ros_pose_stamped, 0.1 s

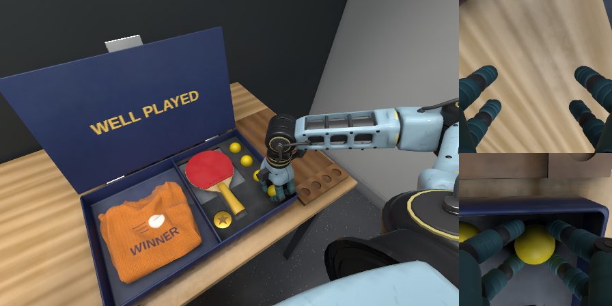R 347 -335 840, -6 -5 -100, -100 -1 6, 18, tips 19 -17 131, 19 17 131, -19 17 131, -19 -18 130. L 396 286 991, 0 0 -100, -87 50 0, 69, tips 19 43 131, 19 -42 131, -19 -43 131, -19 43 131. Base. Head -32 49. Camera 119 -41 1403, 56 -35 -75, -52 -85 0
right_pose: {position: {x: 0.3473, y: -0.3354, z: 0.8403}, orientation: {x: 0.710, y: -0.703, z: -0.005, w: 0.041}}
right_gripper: {position: 0.0184}
right_thumb: {thumb_x: 0.0191, thumb_y: -0.0174, thumb_z: 0.1305}
right_index: {index_x: 0.0186, index_y: 0.0171, index_z: 0.1307}
right_middle: {middle_x: -0.0186, middle_y: 0.0171, middle_z: 0.1308}
right_ring: {ring_x: -0.0186, ring_y: -0.0183, ring_z: 0.1302}
left_pose: {position: {x: 0.3959, y: 0.2862, z: 0.9910}, orientation: {x: 0.501, y: -0.865, z: 0.001, w: 0.002}}
left_gripper: {position: 0.0692}
left_thumb: {thumb_x: 0.0187, thumb_y: 0.0430, thumb_z: 0.1312}
left_index: {index_x: 0.0186, index_y: -0.0423, index_z: 0.1315}
left_middle: {middle_x: -0.0186, middle_y: -0.0429, middle_z: 0.1308}
left_ring: {ring_x: -0.0186, ring_y: 0.0425, ring_z: 0.1308}
base: {forward: 0.0000, left: 0.0000, turn_left: 0.000}
head: {pan: -0.551, tilt: 0.851}

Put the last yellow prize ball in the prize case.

right_pose: {position: {x: 0.3474, y: -0.3354, z: 0.8404}, orientation: {x: 0.710, y: -0.703, z: -0.005, w: 0.041}}
right_gripper: {position: 0.0269}
right_thumb: {thumb_x: 0.0191, thumb_y: -0.0224, thumb_z: 0.1305}
right_index: {index_x: 0.0186, index_y: 0.0222, index_z: 0.1307}
right_middle: {middle_x: -0.0186, middle_y: 0.0222, middle_z: 0.1308}
right_ring: {ring_x: -0.0186, ring_y: -0.0233, ring_z: 0.1302}
left_gripper: {position: 0.0694}
left_thumb: {thumb_x: 0.0187, thumb_y: 0.0432, thumb_z: 0.1312}
left_index: {index_x: 0.0186, index_y: -0.0427, index_z: 0.1315}
left_middle: {middle_x: -0.0186, middle_y: -0.0432, middle_z: 0.1308}
left_ring: {ring_x: -0.0186, ring_y: 0.0429, ring_z: 0.1308}
head: {pan: -0.548, tilt: 0.850}
